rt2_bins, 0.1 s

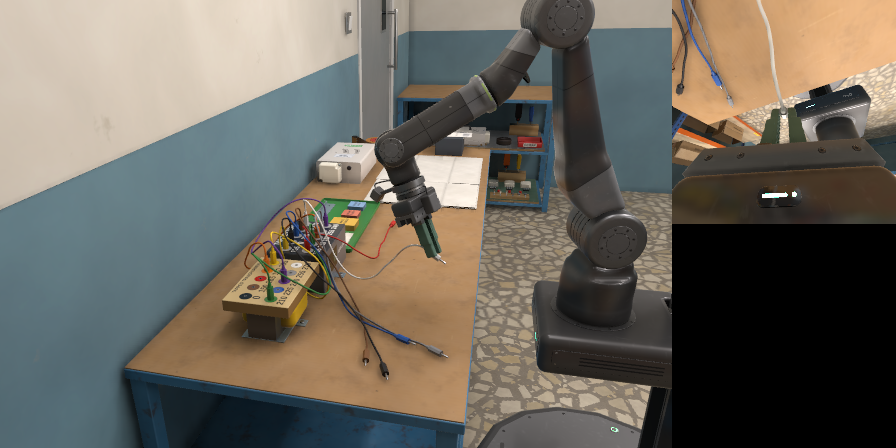R 393 73 134, -39 15 -91, -34 -94 -1, 11. Base. Camera 294 1139 628, 25 -89 -38, -96 -26 -3

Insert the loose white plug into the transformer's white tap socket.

0 144 132 141 121 106 129 255 128 128 128
